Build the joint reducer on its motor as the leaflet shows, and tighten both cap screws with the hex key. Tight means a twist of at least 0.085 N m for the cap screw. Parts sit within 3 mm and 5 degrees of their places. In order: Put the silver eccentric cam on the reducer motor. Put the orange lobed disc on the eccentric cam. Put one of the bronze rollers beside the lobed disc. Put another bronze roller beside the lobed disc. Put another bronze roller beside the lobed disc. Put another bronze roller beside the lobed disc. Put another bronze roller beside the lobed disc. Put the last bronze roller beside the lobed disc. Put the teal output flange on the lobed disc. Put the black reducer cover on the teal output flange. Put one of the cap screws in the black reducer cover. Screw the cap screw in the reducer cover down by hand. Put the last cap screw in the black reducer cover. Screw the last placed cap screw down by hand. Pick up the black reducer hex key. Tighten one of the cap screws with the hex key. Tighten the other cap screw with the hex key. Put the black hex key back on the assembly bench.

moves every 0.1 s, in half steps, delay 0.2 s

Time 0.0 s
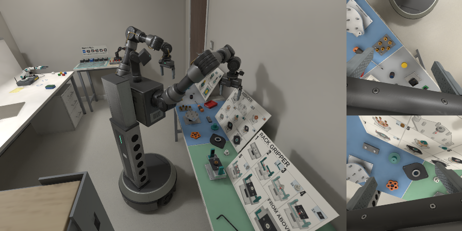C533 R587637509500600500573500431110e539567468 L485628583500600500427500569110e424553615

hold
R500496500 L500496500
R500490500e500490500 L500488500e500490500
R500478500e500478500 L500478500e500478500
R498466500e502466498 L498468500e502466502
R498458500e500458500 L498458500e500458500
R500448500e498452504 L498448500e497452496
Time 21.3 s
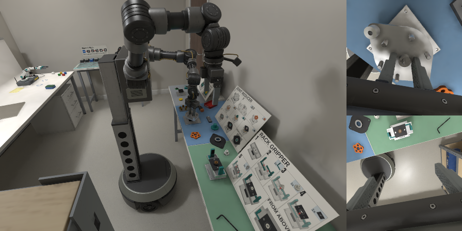C533 R535584410500600500512500401110e471514409 L530692542500600500567500426029e529595596

R480516472505492497500
R475522467507488498500
R472530462509484496500
R468538461512480495500
R464548462512476495500e457544457
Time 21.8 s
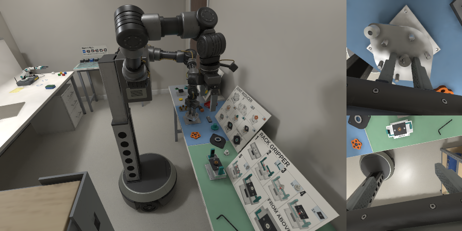C533 R530588404502600505519504402110e466518404 L530692542500600500567500426029e529595596

R463560466514472493500e456552454
R463572473514468491500
R467582484517462490500
R472590495519456488500
R479600509520452486500e480596448
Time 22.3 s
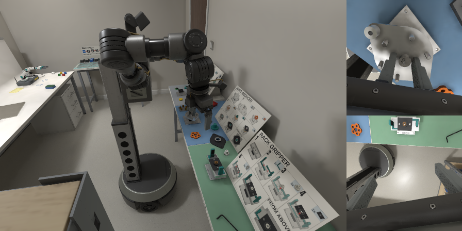C533 R521603395506598518543514411110e455531392 L530692542500600500567500426029e529595596

R488606526518446484500e490606450
R495610544519442482500e502610457
R506610561520436478500e517614465
R514606578518432476500e531608475
R522600596517426471500e549606485
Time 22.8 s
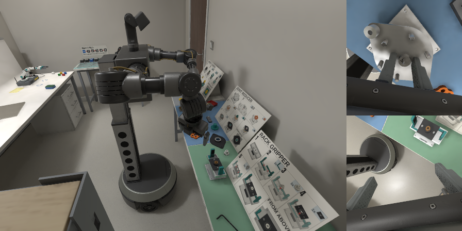C533 R517630401506592538580518443110e451555379 L530692542500600500567500426029e529595596

R527590609516422469500e562600492
R531574619514418466500e578590500
R533562627511414464500e590580512
R531548627509412461500e598562522 Le502500500
R529538626508410459500e602546531
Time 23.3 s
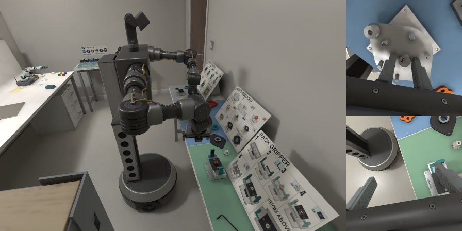C533 R524653427497585553599497510110e464582375 L530692542500600500567500426029e529595596

R526526622505406456500e608524539
R520518612500408457500e610506545
R518510597498412458500e601488549
R515504584495414460500e600476553
R513500567492414463500e593464560
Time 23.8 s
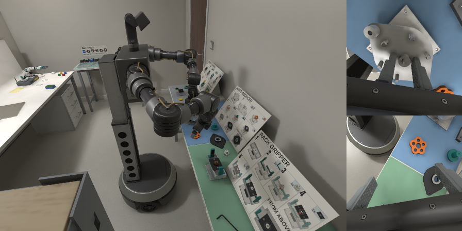C533 R531661458486586549555466576110e491592384 L530692542500600500567500426029e529595596

R512496552490418465500e583452557
R511494538490424467500e566442557
R512490526487428468500e557440555
R515488514484434473500e550438555
R515486506483438475500e541436553
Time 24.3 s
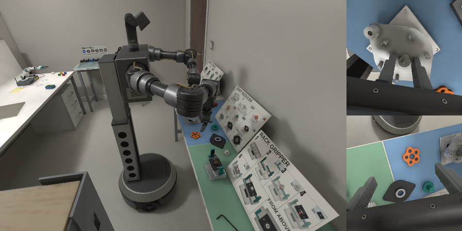C533 R534660472486595528473469591110e516579401 L530692542500600500567500426029e529595596

R515486497482446479500e531438549
R516484494482452481500e525440543
R515486489483458484500e519446542
R513486489484464488500e513454532
R511488488488472491500e507462529
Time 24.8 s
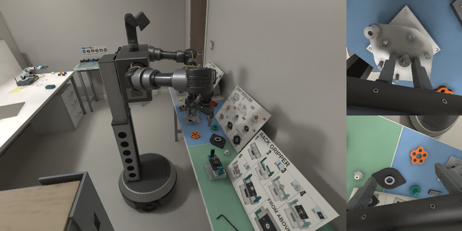C533 R538657472494599510432488572110e523566411 L530692542500600500567500426029e529595596

R509488490489480493500e505470522
R506492491493486494500e503478515
R503496497497492497500
hold
R500498500
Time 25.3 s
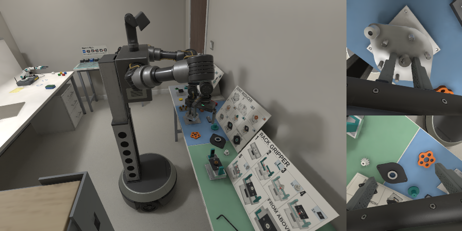C533 R541654470500600500418500557110e525557417 L530692542500600500567500426029e529595596

hold
hold
R500504502500500500480 L500496500
R497518512 L500480500500502500500
R492534525 L500458502
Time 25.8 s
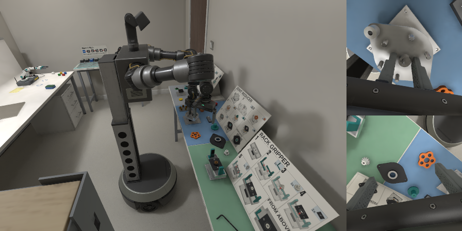C533 R541654469500600500418500557110e525556418 L530692542500600500567500426029e529595596

R485560544 L497436520
R482580557 L495428546
R480594567 L492450584
R479598571e550572582 L487478614e487472612
R479596569 L483496630e480484625
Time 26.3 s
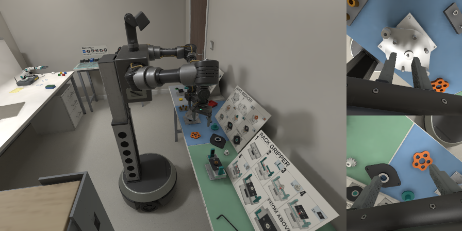C533 R537671481500600500418500557090e535568430 L529678550500600500566500425029e530584606

R481586563 L482498632500500500500e470486622
R485566546 L483500628
R489544530500500498500 L483500628
R495522513 L484502626
L484502626
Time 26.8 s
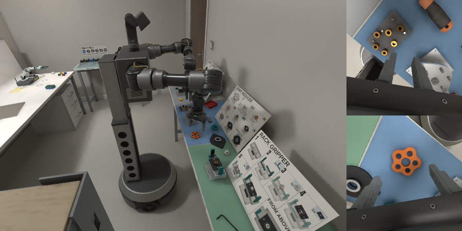C533 R533689494500600500418500557090e542582445 L526677580501600500567499425029e524581631

L486502618
L487504604
L491502580e448492560
L493502554
L498500526
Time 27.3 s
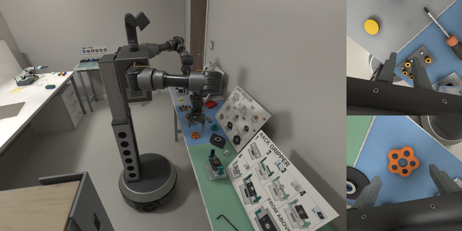C533 R533691495500600500418500557090e542585447 L522678610500600500567500425029e507582660

hold
hold
hold
hold
hold
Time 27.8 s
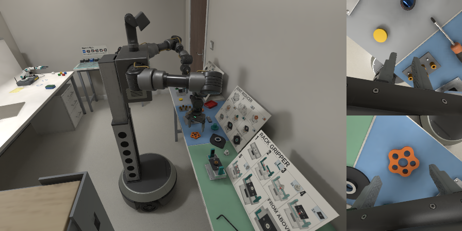C533 R533691495500600500418500557090e542585447 L521678615500600500567500425029e502581665

L500498498
hold
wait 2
R498520500
R499540498e498540500
R499548496e494560492
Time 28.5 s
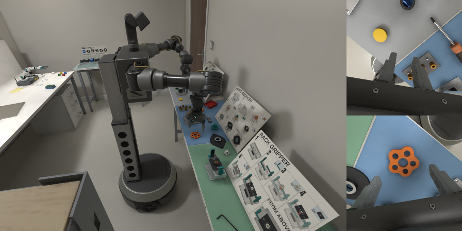C533 R533691495500600500418500557090e542585447 L522678615500600500567500425029e503581665

R501544496
R500538498500502500500
R500532500
R498518501
R500506500
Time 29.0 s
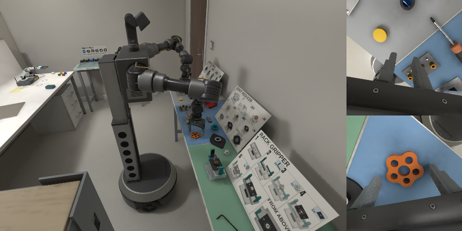C533 R533701494500600500418500557090e541596446 L522678614500600500567500425029e503581665

hold
hold
hold
R500500500500500500460
R500500500500500500460
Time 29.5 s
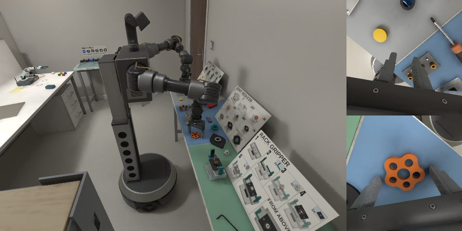C533 R533704494500600500418500558090e541598446 L522678614500600500567500425029e503581665

R500500500500500500460
R498500500500500500460
R498500500500500500460
R500500500500500500490
R500500500500500500490
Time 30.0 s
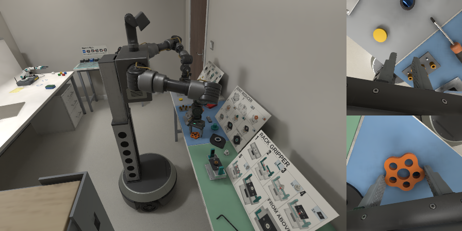C533 R533704494500600500418500558072e541598446 L522678615500600500567500425029e503581665

R500500500500500500490
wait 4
R500478500
R500452502
R500420508
R499404522500496500500
R496414559500478500500
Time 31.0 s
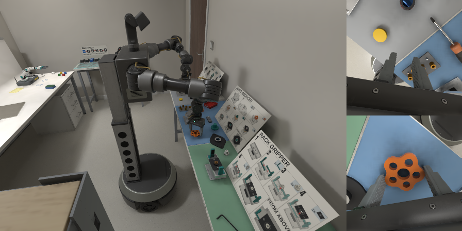C533 R533698494500600500418500558071e541594446 L522678614500600500567500425029e503581665

R493438597500458500500e517448601
R493468624498448501500
R495486632500448502500
R492500634500448500500
R490504625502450499500
